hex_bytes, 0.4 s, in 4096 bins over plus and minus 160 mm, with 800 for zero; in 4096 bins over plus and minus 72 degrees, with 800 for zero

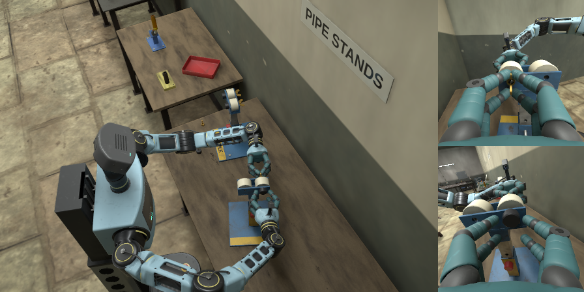R 53 1334 840, -9 17 98, 98 17 6, 36, tips 19 -26 131, 19 26 131, -19 24 131, -19 -25 131. L 51 1316 929, 7 0 -100, -100 4 -7, 0, tips 18 7 130, 19 -7 130, -19 -7 130, -19 7 130. Base. Camera 2375, -6 77 63, 100 8 0

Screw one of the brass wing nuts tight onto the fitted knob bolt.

80B83B7F07B3808645AD68008008008008008008008008008008008008007FA7FD8008065E3FFF8008008008007F680C8008017F2800800800800800800
